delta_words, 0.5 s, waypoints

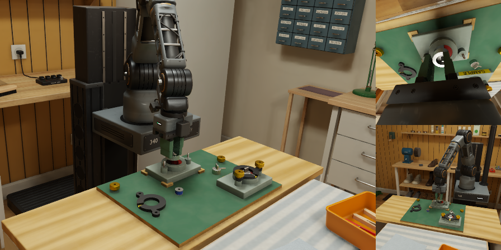R -19 403 924, -1 100 0, 71 1 71, 24. Base. Camera 482, 2 33 94, 100 -6 0

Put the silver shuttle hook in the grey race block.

R right 3 down 6 away 1 ccw 1 close 3 B500500500
